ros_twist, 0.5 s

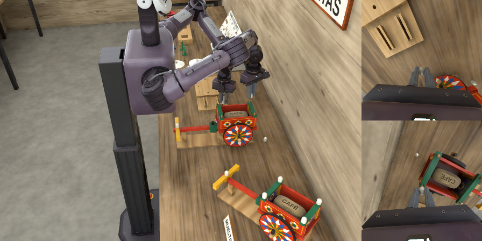R 488 99 227, 0 0 -100, -86 -52 0, 14. L 380 223 111, 0 0 -100, 87 -49 0, 15. Base. Camera 138 -1238 1153, 1 79 -62, 100 -5 -5

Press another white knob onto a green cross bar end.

right_twist: {linear: {x: -0.005, y: 0.001, z: -0.039}, angular: {x: 0.01, y: -0.01, z: 0.01}}
right_gripper: {position: 0.000}
left_twist: {linear: {x: 0.000, y: 0.000, z: 0.000}, angular: {x: 0.00, y: 0.00, z: 0.00}}
left_gripper: {position: 0.000}
cmd_vel: {linear: {x: 0.000, y: 0.000}, angular: {z: 0.000}}
